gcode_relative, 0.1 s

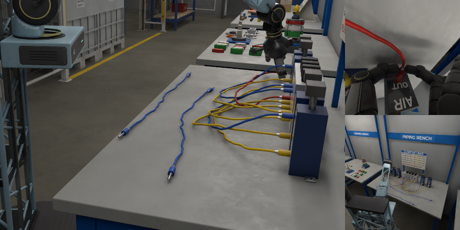R 965 285 873, 32 23 -92, 9 96 27, 12, tips 0 -20 158, 30 125 157, 0 15 160, -30 119 162. Base. Camera 368 -1426 1293, 9 94 -33, 100 -8 4

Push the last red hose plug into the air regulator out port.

G91 G1 X0.0 Y0.0 Z0.0 A0.0 B0.0 C0.0 S11.2
M100 (thumb) 0.0 1.3 0.2
M100 (middle) 0.0 3.0 0.1
